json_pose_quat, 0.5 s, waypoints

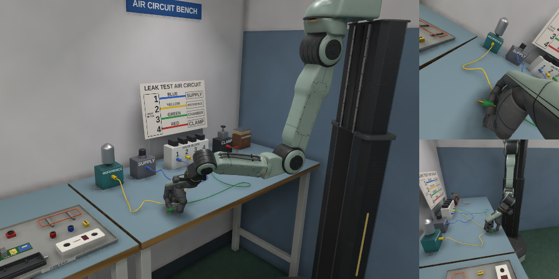R 602 38 822, 12 7 -99, 48 -87 0, 0, tips 20 43 128, 25 68 130, 8 53 77, -14 50 70. Base. Camera 616 1113 1413, -13 -95 -28, -99 12 3
{"arm": {"position": [0.602, 0.038, 0.822], "rotation": [0.019, -0.966, -0.250, -0.065], "gripper": 0.000, "thumb": [0.020, 0.043, 0.128], "index": [0.025, 0.068, 0.130], "middle": [0.008, 0.053, 0.077], "ring": [-0.014, 0.050, 0.070]}, "base": [0.000, 0.000, 0.000]}

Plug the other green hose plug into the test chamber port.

{"arm": {"position": [0.547, -0.034, 0.867], "rotation": [0.033, -0.980, -0.181, -0.068], "thumb": [0.027, 0.072, 0.109], "index": [0.031, 0.041, 0.110], "middle": [0.008, 0.053, 0.076], "ring": [-0.014, 0.051, 0.068]}}
